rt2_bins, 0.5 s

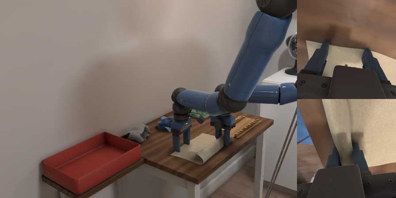R 409 -51 17, 0 1 -100, 100 8 0, 26. L 531 78 13, 0 0 -100, 14 -99 0, 70. Base. Camera -336 1121 702, 67 -66 -33, -71 -70 -5

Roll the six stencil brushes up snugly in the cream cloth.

0 128 128 128 128 128 128 190 125 128 128 129 128 128 97 128 128 128
